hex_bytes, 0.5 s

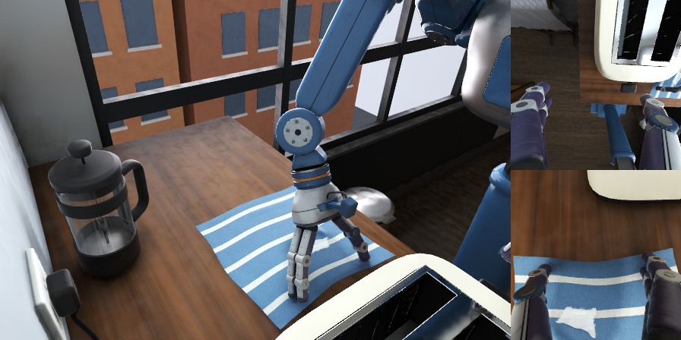R 133 459 388, 25 87 -43, -83 -4 -56, 126, tips 0 -75 145, 12 74 147, -12 74 147. L 289 243 171, 0 100 0, -56 0 83, 126, tips 0 75 145, 12 -74 147, -12 -74 147. Camera 476, 1 56 83, 100 -2 0

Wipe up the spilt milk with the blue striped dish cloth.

9DE8D99247F97FD80213D800800800800800800800800800800800800800800800000800800800800800800800800800
